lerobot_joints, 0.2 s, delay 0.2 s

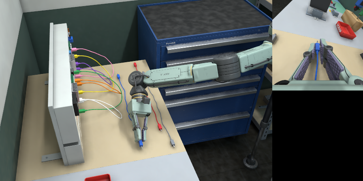R joints -42 99 117 63 127 97 -136, 843 378 42, -5 89 -45, 92 21 32, 12. Torso joints 598. Base. Camera 814 1185 914, 4 -78 -62, -100 -3 -3
{"j1.pos": -41.9, "j2.pos": 99.1, "j3.pos": 116.8, "j4.pos": 62.5, "j5.pos": 127.4, "j6.pos": 96.8, "j7.pos": -136.2, "grip.pos": 10, "t1.pos": 597.6, "forward.pos": 0.0, "left.pos": 0.0, "turn_left.pos": 0.0}

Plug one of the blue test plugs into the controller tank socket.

{"j1.pos": -58.4, "j2.pos": 111.1, "j3.pos": 106.6, "j4.pos": 89.7, "j5.pos": 121.0, "j6.pos": 94.4, "j7.pos": -134.2, "grip.pos": 0, "t1.pos": 597.6, "forward.pos": 0.0, "left.pos": 0.0, "turn_left.pos": 0.0}
